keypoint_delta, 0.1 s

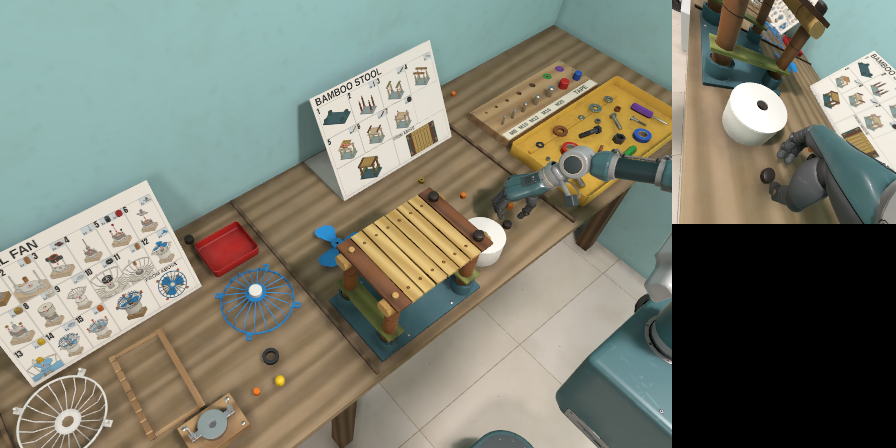R 466 1130 895, 0 100 0, -99 0 12, 33, tips 15 23 124, 24 71 125, 6 71 125, -10 40 66, -21 39 60. Base. Camera 1181, 0 80 61, 100 0 0

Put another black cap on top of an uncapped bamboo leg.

R500509499505500500496500501t500500500i500501500m500500500r500500499l500500500
